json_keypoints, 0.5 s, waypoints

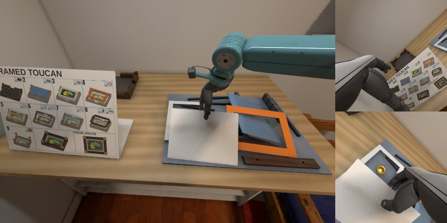R 548 -111 120, -40 3 -92, 91 -6 -40, 28, tips 15 25 124, 24 69 125, 7 68 125. L 397 406 469, 0 0 -100, -100 0 0, 96, tips 15 12 123, 21 -106 124, 4 -106 125. Base. Head 3 44. Camera 193 4 467, 72 4 -69, 5 -100 0
{"right": {"points": [596.6, -113.7, 230.2, 526.2, -109.2, 130.2, 570.5, -112.0, 110.7], "thumb": [15.2, 25.1, 124.1], "index": [24.0, 68.7, 125.1], "middle": [6.5, 68.4, 125.0]}, "left": {"points": [397.3, 405.8, 588.7, 338.9, 405.6, 468.9, 454.9, 405.6, 468.4], "thumb": [15.1, 12.0, 123.1], "index": [21.2, -105.6, 124.2], "middle": [4.1, -106.2, 125.3]}, "base": [0.0, 0.0, 0.000], "head": [0.054, 0.768]}

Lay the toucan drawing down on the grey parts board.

{"right": {"points": [487.9, -107.2, 290.3, 442.5, -103.9, 176.7, 489.6, -106.9, 167.9], "thumb": [15.3, 25.1, 124.1], "middle": [6.5, 68.2, 124.9]}, "left": {"points": [397.2, 405.7, 588.6, 338.7, 405.6, 468.8, 454.7, 405.6, 468.4]}, "base": [0.1, -0.2, 0.000]}
